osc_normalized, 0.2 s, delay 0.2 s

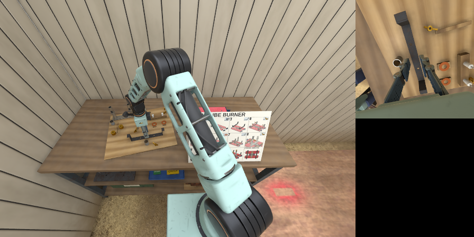R 481 318 56, 0 -1 -100, 98 19 0, 31. Base. Head -2 48. Camera -2 132 728, 66 -2 -75, -3 -100 0

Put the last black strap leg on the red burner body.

[-0.001, -0.001, -0.037, 0.000, 0.000, 0.000, 0.54, 0.000, 0.000, 0.000, 0.000, 0.000]
